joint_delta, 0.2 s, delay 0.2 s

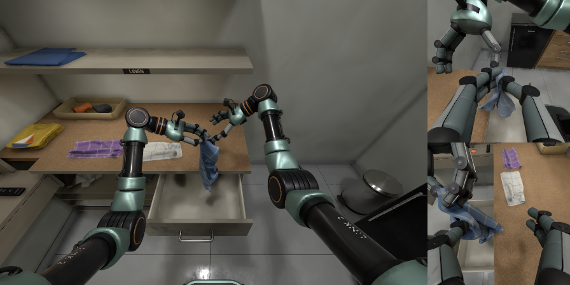R joints 53 -7 59 47 -101 19, 650 0 1048, 0 77 -64, 100 0 0, 99, tips 0 -59 145, 12 58 147, -12 57 147. L joints 33 1 92 66 -99 31, 575 35 1071, 11 -89 -44, -99 -10 -5, 0, tips 0 3 145, 12 -2 147, -12 -5 147. Torso joints 726. Base. Head 0 45. Camera 136 0 1490, 70 0 -71, 0 -100 0

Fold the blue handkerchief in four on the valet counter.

R515501471500510490501t500501500i500500500m500500500 L500500500500500500500t500476485i500519489m500522488 B500500500 E500500
